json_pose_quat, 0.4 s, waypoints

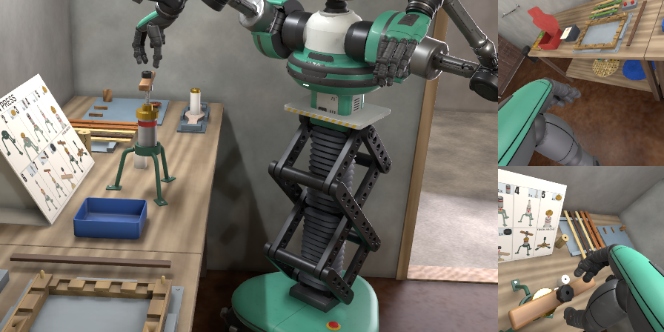R 596 -184 1155, 1 0 -100, -13 -99 0, 45, tips 15 17 124, 24 77 126, 6 77 125, -10 40 66, -21 39 59. L 418 398 1198, 0 0 -100, -100 0 0, 96, tips 15 12 123, 21 -106 124, 4 -106 125, -13 -107 122, -28 -104 102. Base. Camera 1637 1009 1472, -73 -59 -35, -65 76 5
{"right": {"position": [0.596, -0.184, 1.155], "rotation": [0.002, -0.998, 0.067, -0.004], "gripper": 0.045, "thumb": [0.015, 0.017, 0.124], "index": [0.024, 0.077, 0.126], "middle": [0.006, 0.077, 0.125], "ring": [-0.010, 0.040, 0.066], "little": [-0.021, 0.039, 0.059]}, "left": {"position": [0.418, 0.398, 1.198], "rotation": [0.000, -0.707, 0.707, -0.002], "gripper": 0.096, "thumb": [0.015, 0.012, 0.123], "index": [0.021, -0.106, 0.124], "middle": [0.004, -0.106, 0.125], "ring": [-0.013, -0.107, 0.122], "little": [-0.028, -0.104, 0.102]}, "base": [0.000, 0.000, 0.000]}

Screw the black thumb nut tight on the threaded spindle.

{"right": {"position": [0.536, -0.176, 1.186], "rotation": [0.001, -0.989, -0.145, -0.005], "little": [-0.022, 0.039, 0.060]}, "left": {"position": [0.417, 0.398, 1.198]}}
